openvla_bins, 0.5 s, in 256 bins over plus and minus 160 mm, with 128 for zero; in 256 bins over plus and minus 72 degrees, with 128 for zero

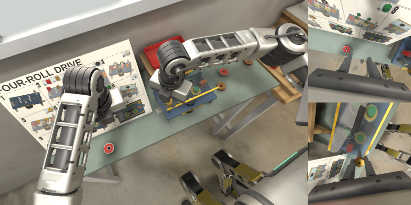R 51 -3 547, 4 46 89, 87 41 -26, 26. L -130 55 507, 4 46 89, 91 -38 16, 43. Camera 624, -4 -46 -89

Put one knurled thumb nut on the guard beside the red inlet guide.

128 132 135 128 128 128 0 128 128 128 128 128 128 100
